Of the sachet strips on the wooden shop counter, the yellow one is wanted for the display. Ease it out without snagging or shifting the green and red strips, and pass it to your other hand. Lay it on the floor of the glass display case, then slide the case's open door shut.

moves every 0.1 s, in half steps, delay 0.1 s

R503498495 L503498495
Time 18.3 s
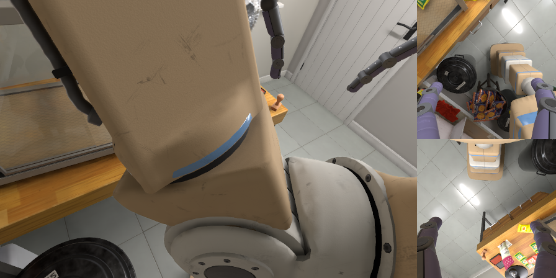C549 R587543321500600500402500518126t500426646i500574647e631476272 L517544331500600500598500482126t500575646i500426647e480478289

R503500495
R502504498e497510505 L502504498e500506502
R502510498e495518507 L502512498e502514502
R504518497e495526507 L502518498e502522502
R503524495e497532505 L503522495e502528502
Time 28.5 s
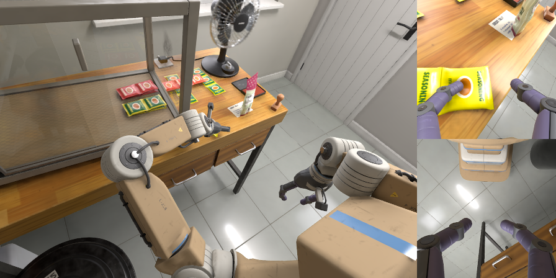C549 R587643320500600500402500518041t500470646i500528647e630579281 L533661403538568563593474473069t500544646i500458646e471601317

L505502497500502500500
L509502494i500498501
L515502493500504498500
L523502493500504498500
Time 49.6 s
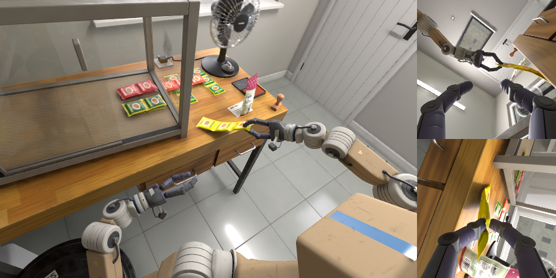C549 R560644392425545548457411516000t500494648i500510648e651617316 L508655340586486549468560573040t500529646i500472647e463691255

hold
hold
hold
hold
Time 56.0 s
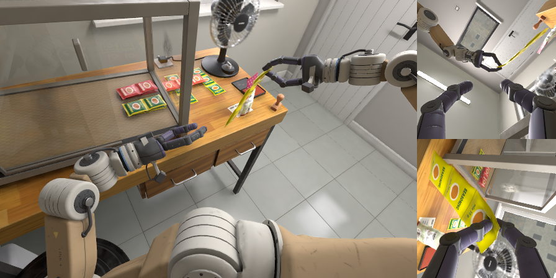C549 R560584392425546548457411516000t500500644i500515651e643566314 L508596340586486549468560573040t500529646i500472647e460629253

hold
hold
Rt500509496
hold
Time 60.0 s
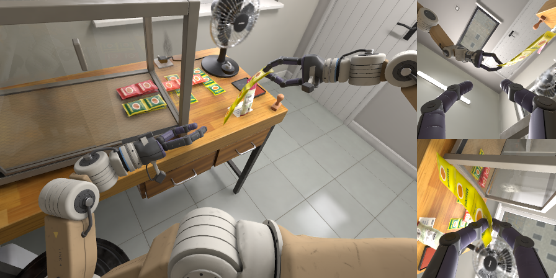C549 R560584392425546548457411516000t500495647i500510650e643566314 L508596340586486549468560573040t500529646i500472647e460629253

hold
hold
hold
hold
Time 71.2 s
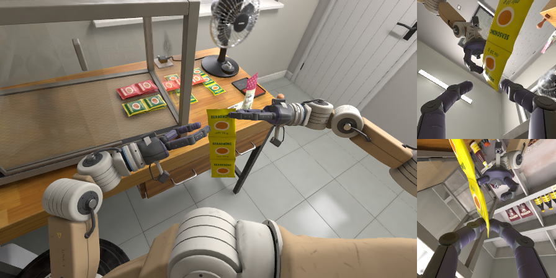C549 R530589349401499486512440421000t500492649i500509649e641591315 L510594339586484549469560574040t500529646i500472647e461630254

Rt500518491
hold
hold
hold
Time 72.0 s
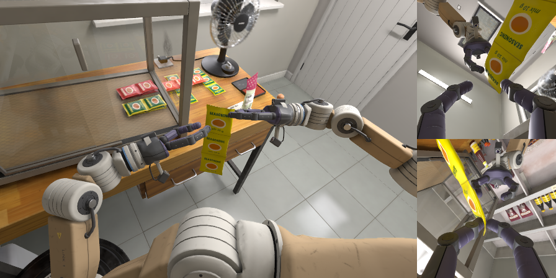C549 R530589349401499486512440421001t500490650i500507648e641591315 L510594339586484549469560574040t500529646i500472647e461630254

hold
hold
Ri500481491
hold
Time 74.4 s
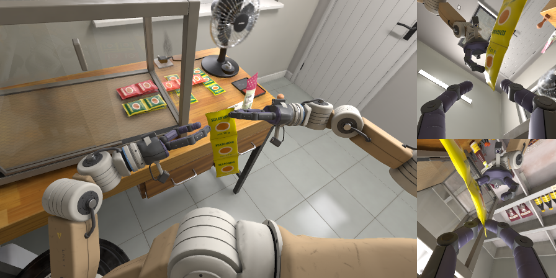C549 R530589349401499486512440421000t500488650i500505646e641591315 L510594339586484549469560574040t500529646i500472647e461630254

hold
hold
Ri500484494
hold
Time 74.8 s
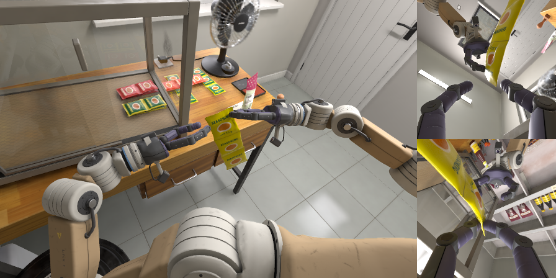C549 R530589349401499486512440421000t500487651i500503645e641591315 L510594339586484549469560574040t500529646i500472647e461630254

hold
hold
hold
hold
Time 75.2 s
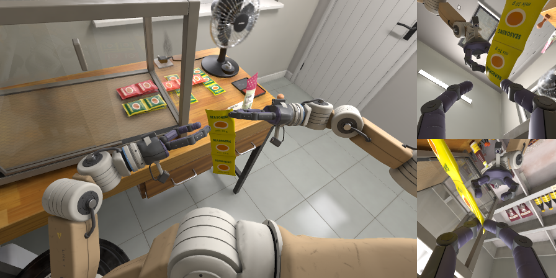C549 R530589349401499486512440421000t500489650i500505647e641591315 L510594339586484549469560574040t500529646i500472647e461630254

Ri500477489
hold
hold
hold
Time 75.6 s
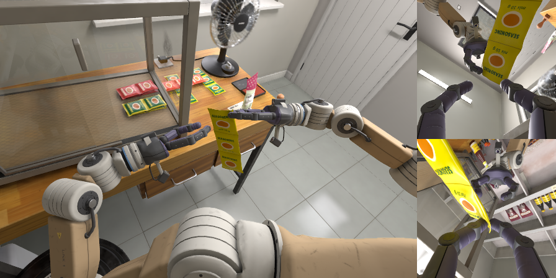C549 R530589349401499486512440421000t500494648i500511650e641591315 L510594339586484549469560574040t500529646i500472647e461630254

hold
hold
hold
hold
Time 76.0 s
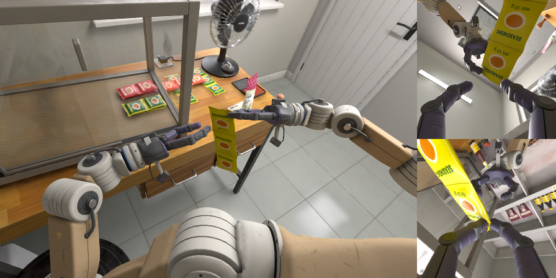C549 R530589349401499486512440421000t500495648i500511650e641591315 L510594339586484549469560574040t500529646i500472647e461630254

hold
hold
hold
hold
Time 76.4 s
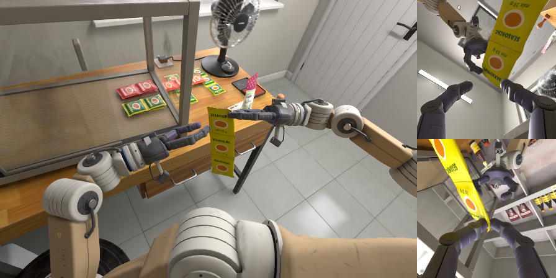C549 R530589349401499486512440421000t500494648i500511650e641591315 L510594339586484549469560574040t500529646i500472647e461630254

hold
hold
hold
hold
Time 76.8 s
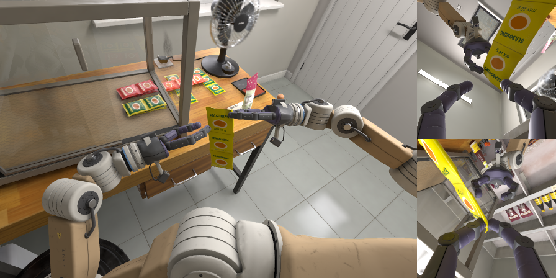C549 R530589349401499486512440421000t500492649i500508649e641591315 L510594339586484549469560574040t500529646i500472647e461630254

hold
hold
Ri500479490
hold
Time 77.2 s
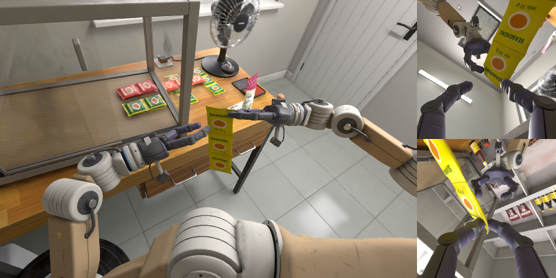C549 R530589349401499486512440421000t500490649i500507648e641591315 L510594339586484549469560574040t500529646i500472647e461630254

hold
hold
Ri500481492
hold
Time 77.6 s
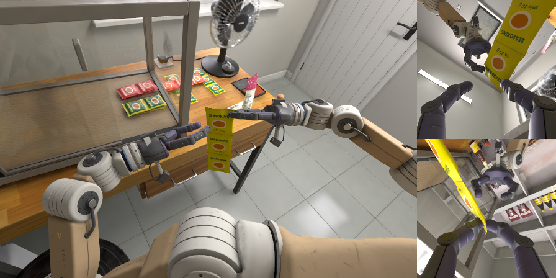C549 R530589349401499486512440421000t500489650i500505646e641591315 L510594339586484549469560574040t500529646i500472647e461630254

hold
hold
hold
hold
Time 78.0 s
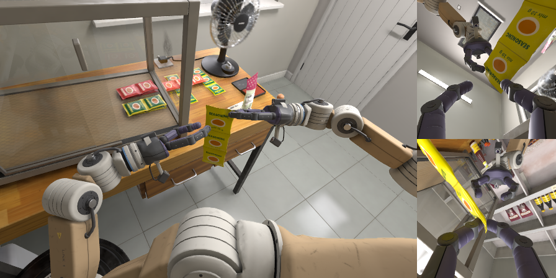C549 R530589349401499486512440421000t500489650i500505647e641591315 L510594339586484549469560574040t500529646i500472647e461630254

hold
hold
hold
hold
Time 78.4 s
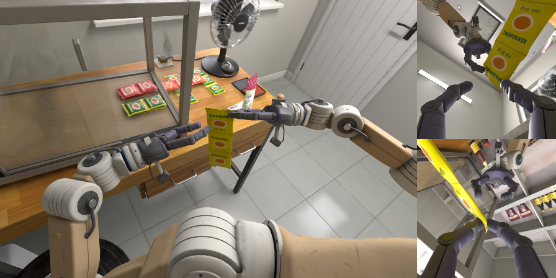C549 R530589349401499486512440421000t500490650i500505647e641591315 L510594339586484549469560574040t500529646i500472647e461630254

hold
hold
hold
L502498502502504500500t500504500i500496500
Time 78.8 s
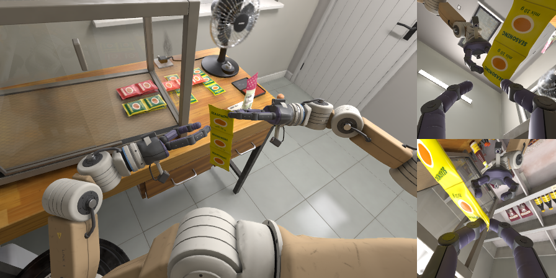C549 R530589349401499486512440421000t500492649i500509649e641591315 L510594339586484549469560574040t500529646i500472647e461630254

L502498508504506499500t500505500i500495500
L500500520504510501500
L498502529507516503500
L498504539509522504500
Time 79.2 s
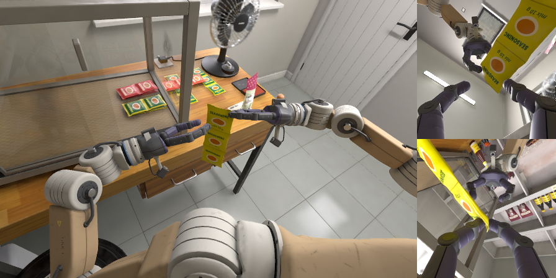C549 R530589349401499486512440421000t500490650i500507648e641591315 L510594342589483543474558577048t500533646i500468647e459629258

L501504543509524504500
L503504542509522504500
R503496495 L505502534509520504500i500501500
Ri500487496 L511502522507518503500t500497500i500506499
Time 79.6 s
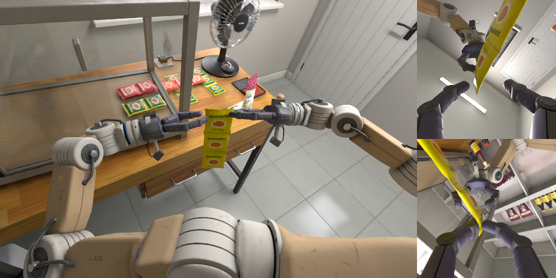C549 R530589349401499486512440421000t500484651i500500643e641591315 L510596351595483526486552584049t500533646i500467647e451619272

L515500511504514501500i500503500
L522498499502510502500t500496499i500505499
L529498492500508502500t500500501i500500501
L530496488500506500500t500500501i500499500
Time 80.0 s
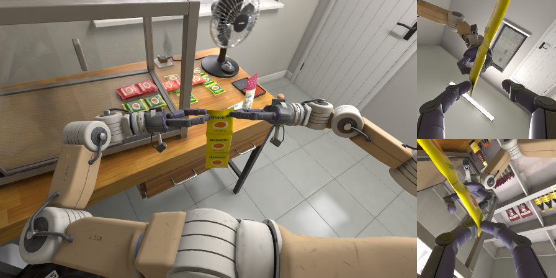C549 R530589349401499486512440421000t500483652i500498642e642591315 L513597353597484515495549587042t500530645i500472646e448612281

L530496488500506500500i500498501
L528496488500506500500
L522496489500506500500t500494499i500505500
L516498490
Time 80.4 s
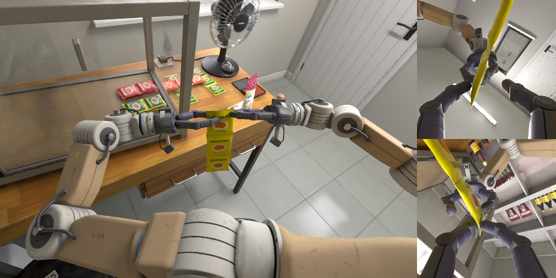C549 R530589349401499486512440421000t500483652i500498642e641591315 L519596351598484511499549587044t500530647i500470647e449614283

L511496494t500494500
L507496494t500495500i500505500
Lt500496500i500505500
Lt500495500i500505500
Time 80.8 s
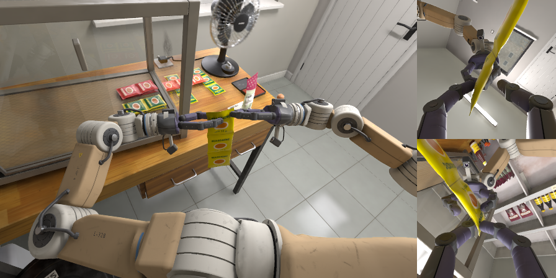C549 R530589349401499486512440421000t500483652i500497641e641591315 L520597351598484510500550587030t500523646i500476647e450614283

Ri500491499 Lt500495500i500505500
Lt500495500i500505500
Lt500495500i500505500
Lt500495500i500505500
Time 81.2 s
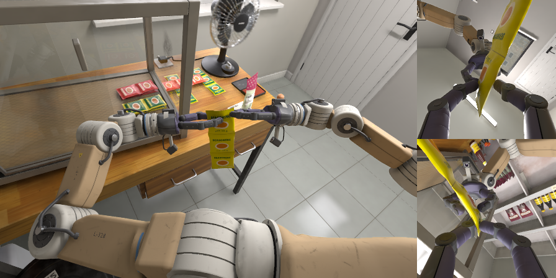C549 R530589349401499486512440421000t500483652i500497641e641591315 L520597351598484510500550587019t500517646i500481647e450614283

Lt500495500i500505500
Lt500495500i500505500
Lt500495500i500506500
Lt500495500i500506500
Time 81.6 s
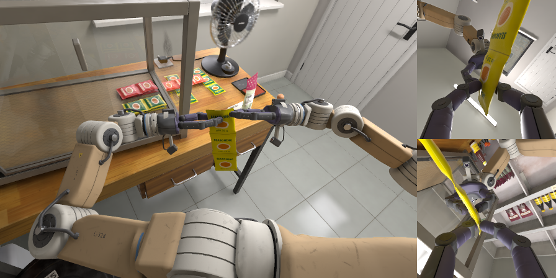C549 R530589349401499486512440421000t500483652i500498642e641591315 L520597351598484510500550587008t500511646i500486647e450614283

Lt500495500i500507499
Lt500495500i500508499
Lt500494500i500508499
Rt500528488 Lt500494500i500508499
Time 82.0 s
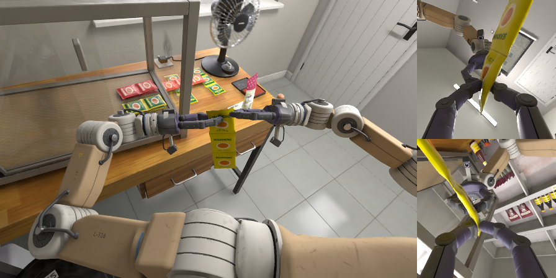C549 R530589349401499486512440421000t500482652i500497641e641591315 L520597351598484510500550587001t500507647i500489648e450614283

Lt500495497i500509496
Lt500490495i500516493
Lt500486493i500522490
Li500522490
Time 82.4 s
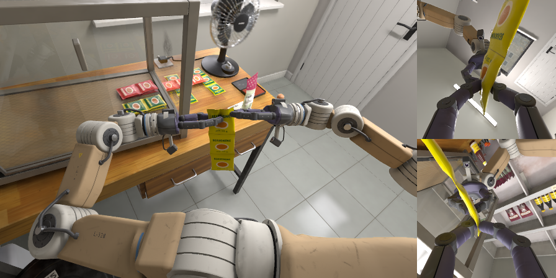C549 R530589349401499486512440421000t500482652i500496640e641591315 L520597351598484510500550587001t500506647i500489649e450614283

hold
hold
hold
hold
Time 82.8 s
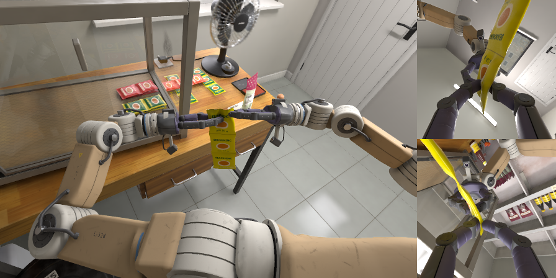C549 R530589349401499486512440421000t500486651i500502646e641591315 L520597351598484510500550587000t500505647i500488649e450614283

Rt500522490i500483492
Ri500476488
hold
hold
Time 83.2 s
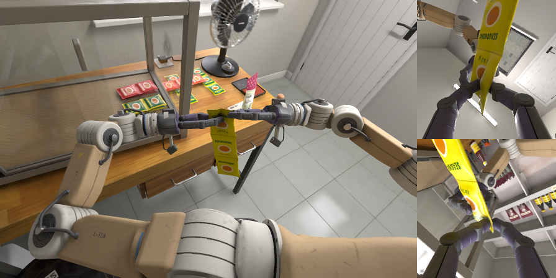C549 R530589349401499486512440421000t500498646i500514651e641591315 L520597351598484510500550587000t500504647i500487650e450614283

hold
hold
hold
Rt500513494
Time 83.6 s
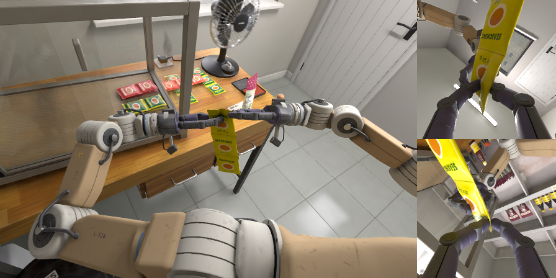C549 R530589349401499486512440421000t500497647i500513651e641591315 L520597351598484510500550587000t500505647i500488650e450614283

hold
hold
hold
hold
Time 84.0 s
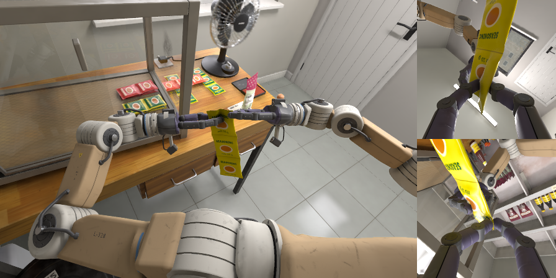C549 R530589349401499486512440421000t500501644i500516652e641591315 L520597351598484510500550587000t500504646i500487650e450614283

hold
hold
hold
hold
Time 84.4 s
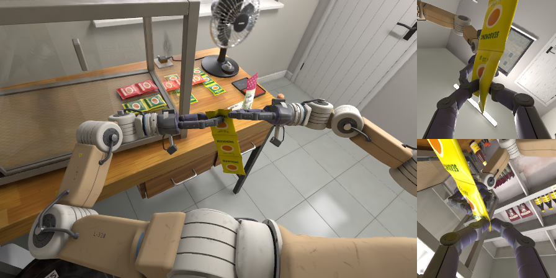C549 R530589349401499486512440421000t500496647i500513651e641591315 L520597351598484510500550587000t500503646i500487650e450614283

hold
hold
hold
Ri500476489
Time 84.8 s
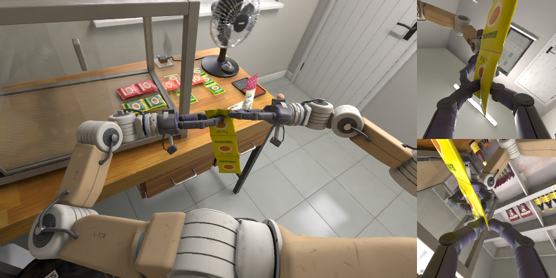C549 R530589349401499486512440421000t500493649i500510649e641591315 L520597351598484510500550587000t500504646i500487650e450614283

hold
hold
hold
hold
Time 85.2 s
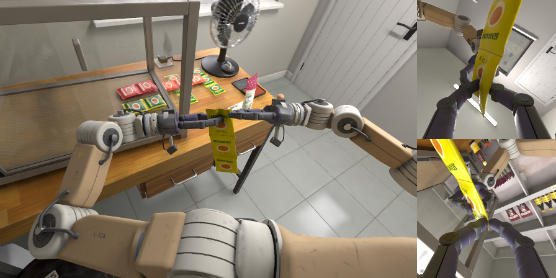C549 R530589349401499486512440421000t500494648i500510650e641591315 L520597351598484510500550587000t500502646i500486650e450614283

hold
hold
Ri500478490
hold
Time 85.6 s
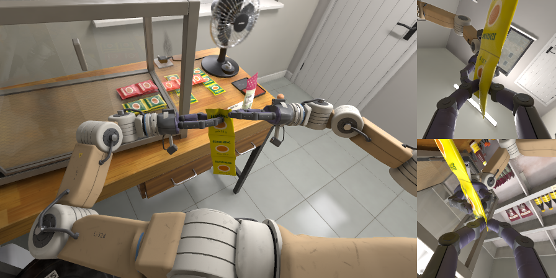C549 R530589349401499486512440421000t500491649i500508648e641591315 L520597351598484510500550587000t500502646i500486650e450614283

hold
hold
hold
hold
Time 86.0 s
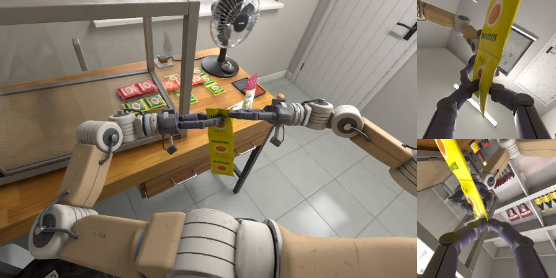C549 R530589349401499486512440421000t500493648i500509649e641591315 L520597351598484510500550587000t500503646i500487650e450614283

hold
hold
hold
hold
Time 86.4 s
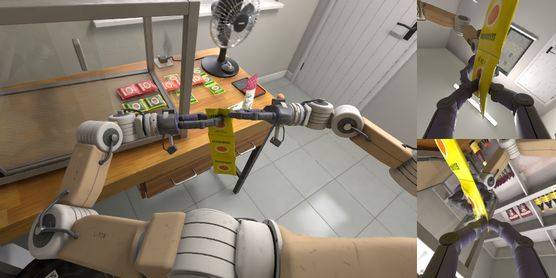C549 R530589349401499486512440421000t500495648i500509650e641591315 L520597351598484510500550587000t500502645i500486650e450614283

hold
hold
hold
hold
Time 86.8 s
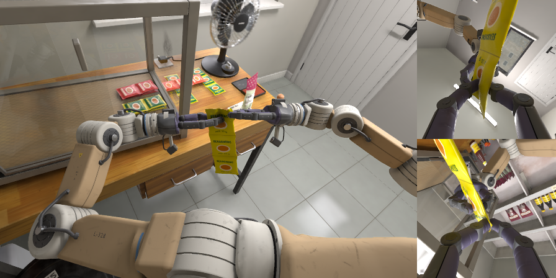C549 R530589349401499486512440421000t500499646i500510650e641591315 L520597351598484510500550587000t500502645i500486650e450614283

hold
hold
hold
hold
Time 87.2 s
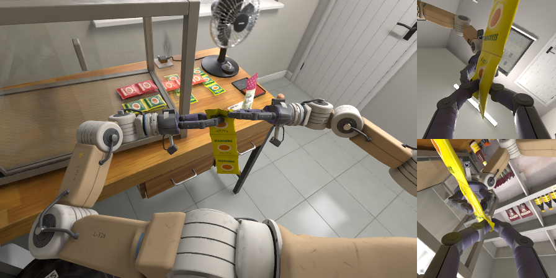C549 R530589349401499486512440421000t500500645i500510650e641591315 L520597351598484510500550587000t500503646i500487650e450615283

hold
hold
hold
hold
